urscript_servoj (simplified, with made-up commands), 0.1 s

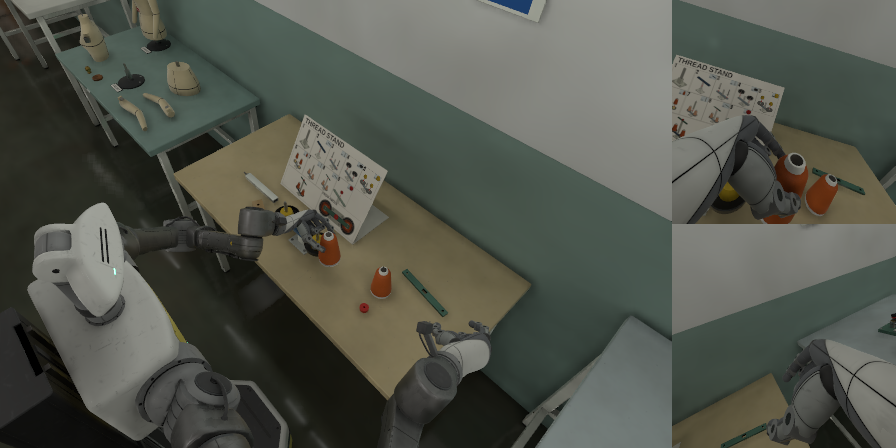R joints 45 120 -61 133 30 -21 147, 563 -430 391, 51 57 -64, 75 -66 0, 38, tips 12 13 134, 16 88 136, 7 47 80, -11 43 71. L joints 32 30 -45 128 6 -78 110, 606 25 217, 31 -70 -64, -92 -40 0, 32, tips 13 -15 134, 17 -78 135, 7 -48 68, -11 -46 60. Torso joints 683. Base. Camera 116 -553 1192, 43 47 -77, 74 -68 0
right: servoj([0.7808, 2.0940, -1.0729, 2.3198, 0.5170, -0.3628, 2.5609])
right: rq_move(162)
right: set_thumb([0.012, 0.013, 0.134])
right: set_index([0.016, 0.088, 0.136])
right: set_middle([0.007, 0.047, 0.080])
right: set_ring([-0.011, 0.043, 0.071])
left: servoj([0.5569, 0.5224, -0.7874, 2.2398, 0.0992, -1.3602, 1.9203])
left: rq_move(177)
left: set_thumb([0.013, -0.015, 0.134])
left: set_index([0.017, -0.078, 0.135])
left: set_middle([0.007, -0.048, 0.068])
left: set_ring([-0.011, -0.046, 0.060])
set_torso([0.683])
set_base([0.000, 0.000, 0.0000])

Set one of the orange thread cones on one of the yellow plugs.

right: servoj([0.7814, 2.0941, -1.0745, 2.3204, 0.5146, -0.3629, 2.5625])
right: set_thumb([0.012, 0.014, 0.134])
right: set_ring([-0.011, 0.044, 0.070])
left: servoj([0.6234, 0.5748, -0.6995, 2.2954, 0.2134, -1.4538, 1.9225])
left: rq_move(215)
left: set_thumb([0.014, -0.038, 0.131])
left: set_index([0.018, -0.057, 0.130])
left: set_middle([0.007, -0.048, 0.069])
